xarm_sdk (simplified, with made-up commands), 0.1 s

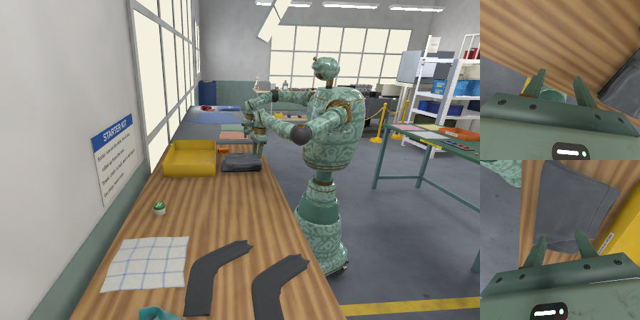R 492 -191 1026, 1 1 -100, 82 57 1, 55. L 460 206 1031, 7 4 -100, 36 -93 -1, 55. Base. Camera 554 1560 1518, 0 -93 -36, -100 -1 2
right.set_servo_cartesian([492.2, -190.7, 1026.0, 179.2, 0.0, 124.5])
right.set_gripper_position(423)
left.set_servo_cartesian([460.3, 205.7, 1031.2, -179.4, -4.6, 21.2])
left.set_gripper_position(428)
base.move(0.0, 0.0, 0.0)

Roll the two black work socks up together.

right.set_servo_cartesian([492.7, -190.5, 1025.7, 179.2, 0.0, 124.5])
left.set_servo_cartesian([460.9, 206.0, 1030.9, -179.4, -4.6, 21.2])
base.move(-4.6, 45.1, -0.8)
